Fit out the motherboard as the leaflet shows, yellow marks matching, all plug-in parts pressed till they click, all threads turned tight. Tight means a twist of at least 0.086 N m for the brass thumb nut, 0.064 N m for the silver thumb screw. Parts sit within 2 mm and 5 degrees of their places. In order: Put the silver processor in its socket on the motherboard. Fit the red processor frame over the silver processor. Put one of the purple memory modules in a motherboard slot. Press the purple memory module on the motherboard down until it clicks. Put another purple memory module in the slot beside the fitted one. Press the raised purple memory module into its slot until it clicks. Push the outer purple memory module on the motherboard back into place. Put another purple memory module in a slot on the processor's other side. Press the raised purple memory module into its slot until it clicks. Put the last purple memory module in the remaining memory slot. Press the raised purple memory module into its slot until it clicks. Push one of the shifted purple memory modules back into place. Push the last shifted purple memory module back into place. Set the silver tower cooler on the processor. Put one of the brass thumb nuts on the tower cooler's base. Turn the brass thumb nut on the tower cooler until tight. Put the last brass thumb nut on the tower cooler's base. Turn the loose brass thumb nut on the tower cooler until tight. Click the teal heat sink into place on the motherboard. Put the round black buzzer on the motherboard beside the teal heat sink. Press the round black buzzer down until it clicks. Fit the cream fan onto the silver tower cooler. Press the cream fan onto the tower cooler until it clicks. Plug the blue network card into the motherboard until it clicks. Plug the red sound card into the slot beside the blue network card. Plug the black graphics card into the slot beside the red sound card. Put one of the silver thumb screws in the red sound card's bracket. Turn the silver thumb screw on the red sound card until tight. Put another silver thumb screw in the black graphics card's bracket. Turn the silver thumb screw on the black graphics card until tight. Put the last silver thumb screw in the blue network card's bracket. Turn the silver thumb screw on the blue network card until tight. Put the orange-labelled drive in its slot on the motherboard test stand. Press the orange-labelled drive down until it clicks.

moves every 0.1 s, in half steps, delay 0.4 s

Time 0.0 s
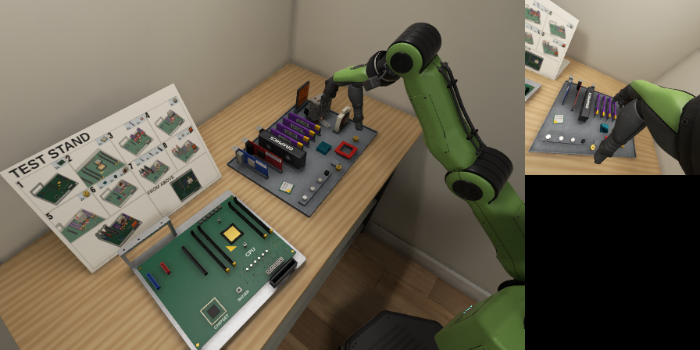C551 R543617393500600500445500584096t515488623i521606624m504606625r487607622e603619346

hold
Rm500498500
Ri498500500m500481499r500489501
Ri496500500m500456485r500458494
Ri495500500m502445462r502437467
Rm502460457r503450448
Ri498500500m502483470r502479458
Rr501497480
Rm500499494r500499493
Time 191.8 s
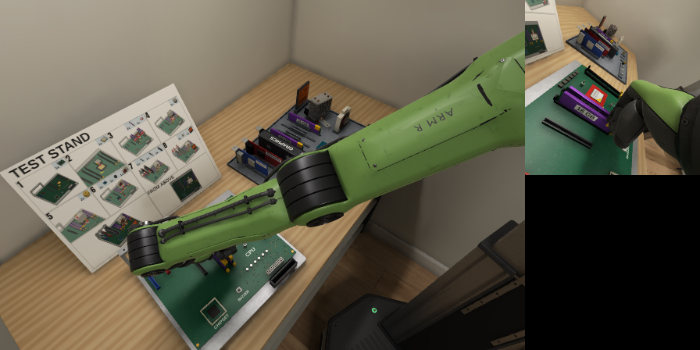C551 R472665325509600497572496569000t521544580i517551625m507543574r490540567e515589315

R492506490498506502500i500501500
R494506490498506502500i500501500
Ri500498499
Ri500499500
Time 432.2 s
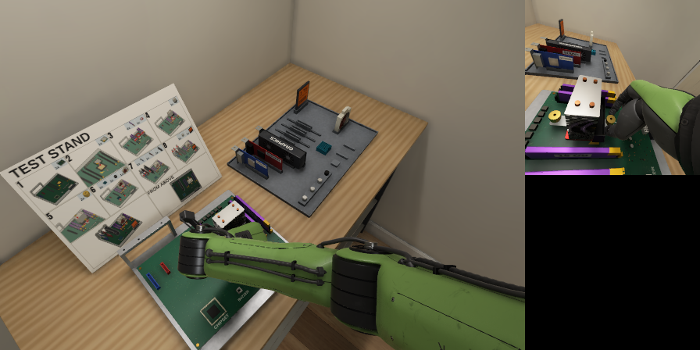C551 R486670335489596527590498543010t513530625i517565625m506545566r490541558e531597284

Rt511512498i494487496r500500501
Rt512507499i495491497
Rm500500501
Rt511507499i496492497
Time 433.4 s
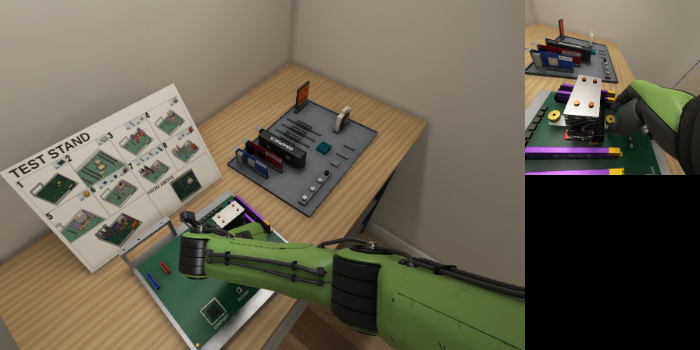C551 R486670335489596527590498543002t508535625i520559625m506545570r490541562e531597284

Rt503496500i499506501
Rt499497499i502504500
Rt493499500i507501500
Rt488503500i511496500
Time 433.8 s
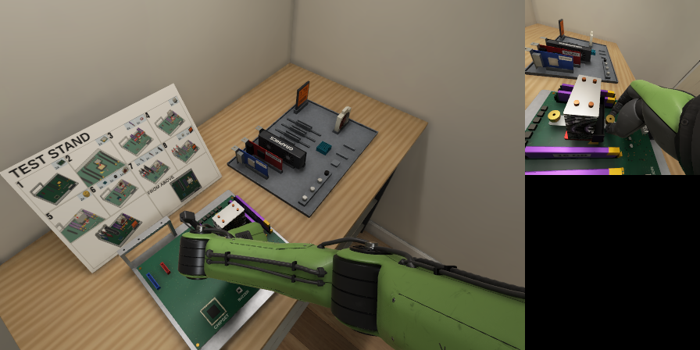C551 R486670335489596527590498543006t513533625i515562625m506545570r490541563e531597284

Rt488507500i512494500
Rt493508500i506493500
Rt502510499i499491498
Rt509512499i494488497
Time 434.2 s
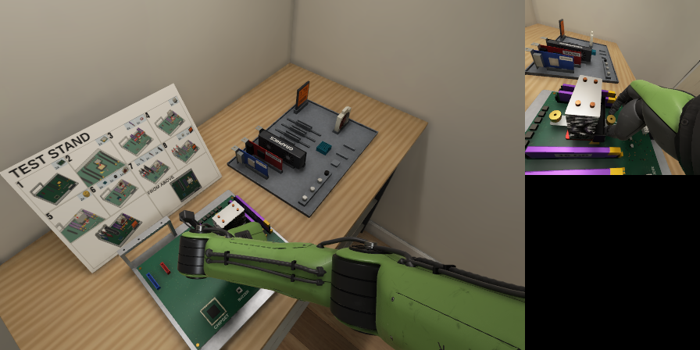C551 R486670335489596527590498543011t510530625i520566626m506545570r490541563e531597284

Rt511512498i494487496
Rt511507500i496492498
Rt511506499i496492497
Rt512507498
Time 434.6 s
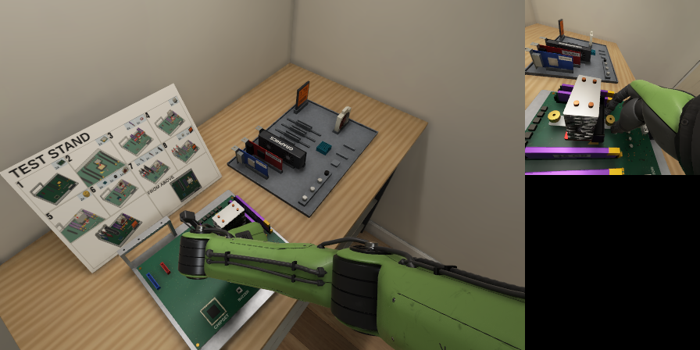C551 R486670335489596527590498543000t503539625i527557625m506545570r490541563e531597284

Ri495491496
Rt512509497i495491496
Ri495490496
Rt512511496
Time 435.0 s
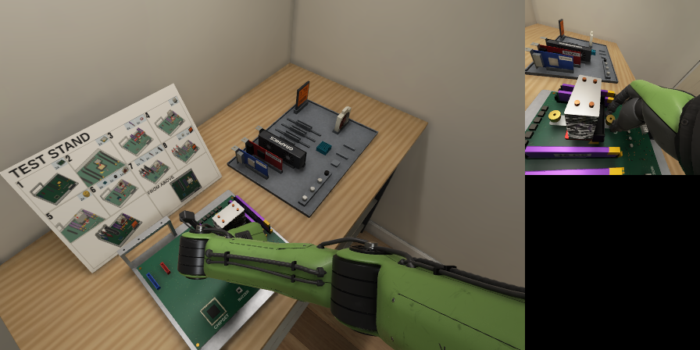C551 R486670335489596527590498543000t505538625i525558626m506545570r490541563e531597284

Ri498489496
hold
Rt505499500i498504500
Rt504496500i499506500
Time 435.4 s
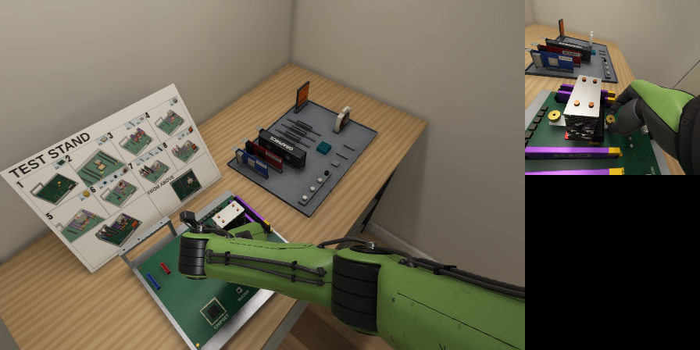C551 R486670335489596527590498543003t509535625i519560626m506545570r490541563e531597284

Rt502496500i500506500
Rt496498500i505503500
Rt489502500i510498500
Rt487506500i512494500
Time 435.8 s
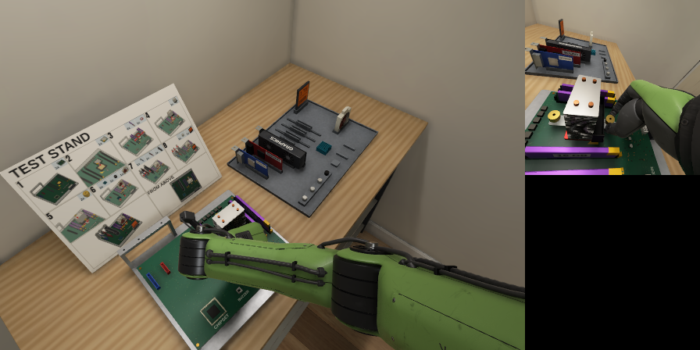C551 R486670335489596527590498543006t513532625i516562625m506545570r490541563e531597284

Rt491508500i509493500
Rt499509499i502492499
Rt507511499i496489498
Rt510512498i493487496
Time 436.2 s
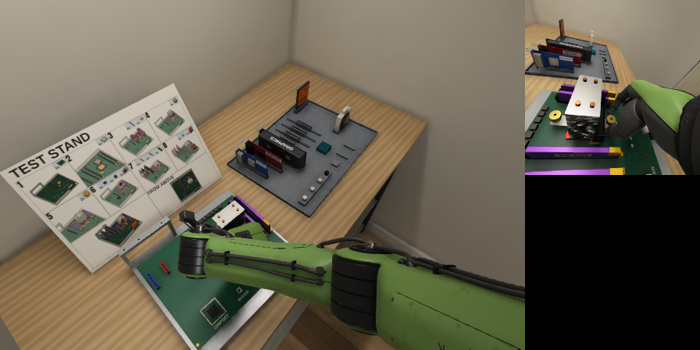C551 R486670335489596527590498543009t507531625i523564626m506545570r490541563e531597284

Rt511507499i495492497
Rt511506499
Ri496492497
Rt512507498i496492496
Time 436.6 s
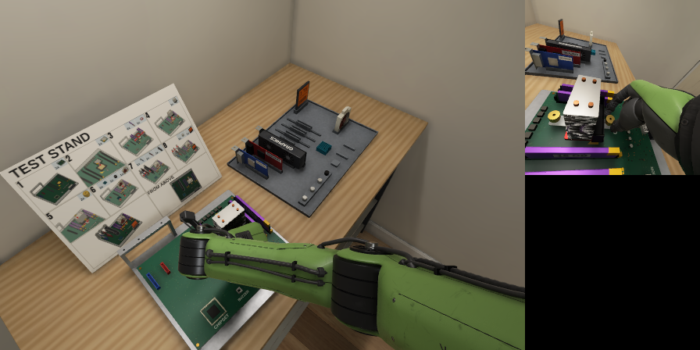C551 R486670335489596527590498543000t503539625i527556625m506545570r490541563e531597284

Rt512508497i495491496
Rt512510497i495490496
Rt512511496i496490496
Ri497489496
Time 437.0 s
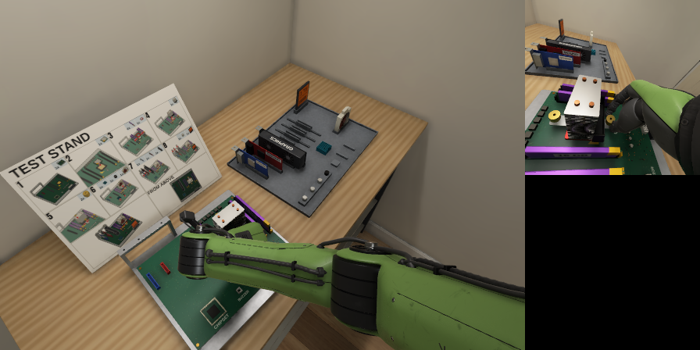C551 R486670335489596527590498543000t505538625i524558626m506545570r490541563e531597284

Rt510513496
Rt505499500i498502500
Rt504497500i499505501
Rt503496499i499506500
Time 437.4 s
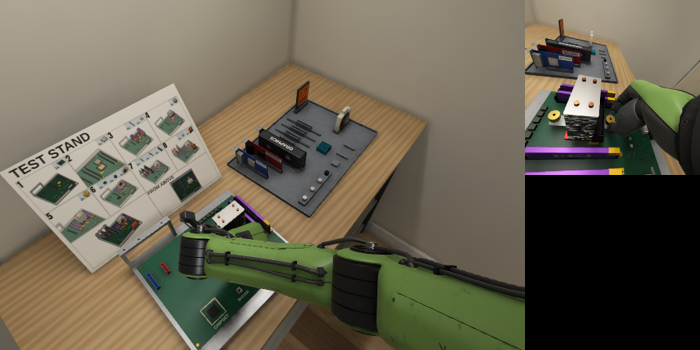C551 R486670335489596527590498543003t509535625i519560625m506545570r490541563e531597284

Rt498498500i503504500
Rt491500500i508500500
Rt488504500i512496500
Rt489507500i511493500
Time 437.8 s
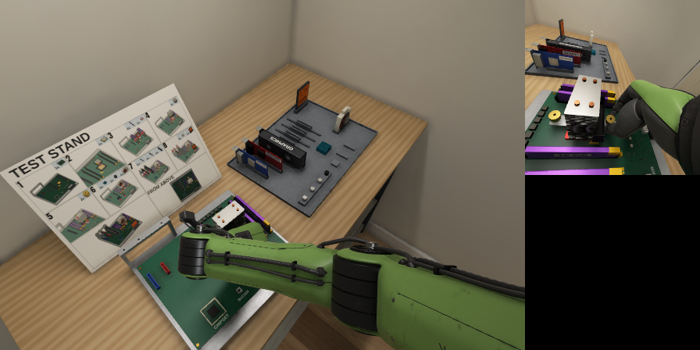C551 R486670335489596527590498543007t514532625i515562626m506545570r490541563e531597284

Rt496508500i505493500
Rt504510499i498491498
Rt510512498i494487496
Rt511508499i494490497
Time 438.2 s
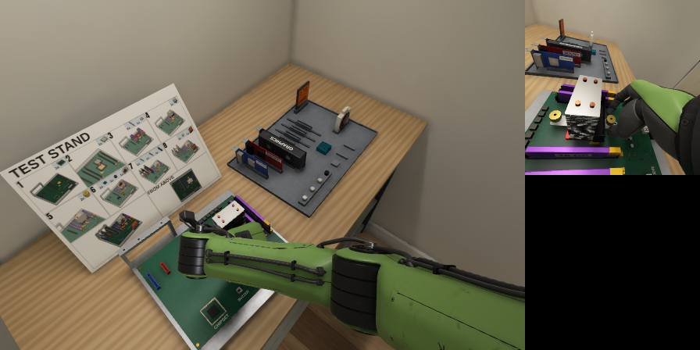C551 R486670335489595527590498543007t505532625i526563626m506545570r490541563e531597284

hold
Rt511507499i496492497
Rt511507498i496491496
Rt511508498i495491496
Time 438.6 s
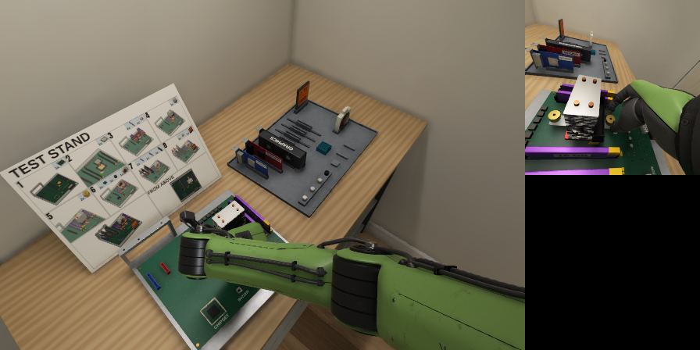C551 R486670335489596527590498543000t504539625i527557625m506545570r490541563e531597284

Rt512509497
Rt512511496i496490496
Ri496489496
Rt510513496
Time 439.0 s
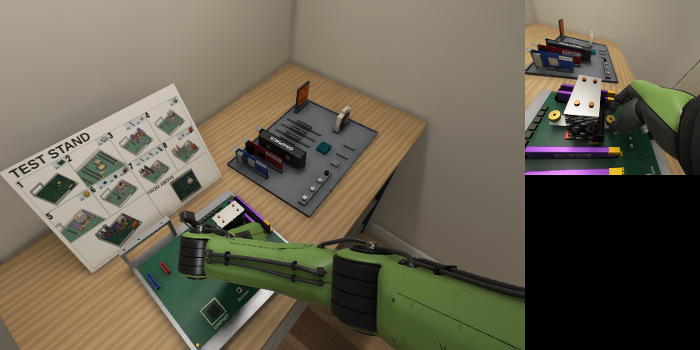C551 R486670335489596527590498543000t506537625i523559626m506545570r490541563e531597284

Rt506500500i498501500
Rt504498500i499504500
Rt503496499i499506500
Rt500497500i501504500
